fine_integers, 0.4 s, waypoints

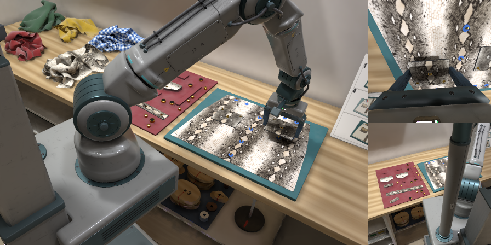R 607 -175 63, 18 4 -98, -19 98 0, 99. Base. Camera -211 -485 712, 58 53 -62, 70 -72 4
60742,-17505,6300,-2809,29474,292,9892,0,0,0

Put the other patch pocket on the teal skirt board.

60147,-17717,4590,-2927,29468,297,8789,-5,0,-1
